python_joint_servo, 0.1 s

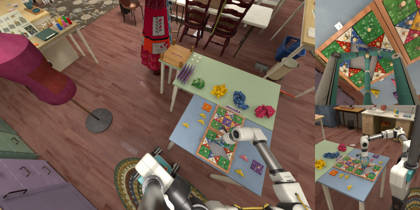R joints 99 52 -106 99 -89 78 -79, 529 -215 73, 1 0 -100, 58 -81 0, 9, tips 0 -11 199, 9 5 198, -9 5 198. Torso joints 331. Base. Camera 86 36 1039, 33 32 -89, 68 -73 -1
arm.servo_j([1.730, 0.909, -1.848, 1.728, -1.549, 1.359, -1.381])
arm.gripper.move(0.009)
arm.move_thumb(0.000, -0.011, 0.199)
arm.move_index(0.009, 0.005, 0.198)
arm.move_middle(-0.009, 0.005, 0.198)
torso.move(0.331)
base.move(0.000, 0.000, 0.000)

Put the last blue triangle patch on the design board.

arm.servo_j([1.740, 1.060, -1.857, 1.775, -1.564, 1.374, -1.493])
arm.gripper.move(0.000)
arm.move_thumb(0.000, -0.008, 0.197)
arm.move_index(0.004, 0.003, 0.197)
arm.move_middle(-0.004, 0.002, 0.197)
